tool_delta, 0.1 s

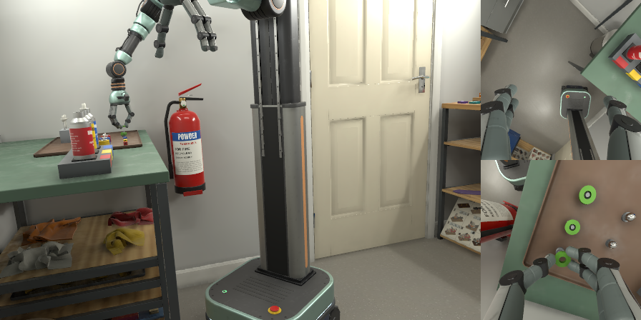R -522 152 1701, 0 100 0, -73 0 -68, 15, tips 0 -16 145, 12 15 147, -12 17 147. L -115 -77 841, 0 100 0, -78 0 62, 126, tips 0 75 145, 12 -74 147, -12 -74 147. Base. Camera 1058, -1 20 98, 100 6 0

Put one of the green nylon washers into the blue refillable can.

R527522477504500489486t500506498i500494498m500495499 L501500500500500500500 B500500500
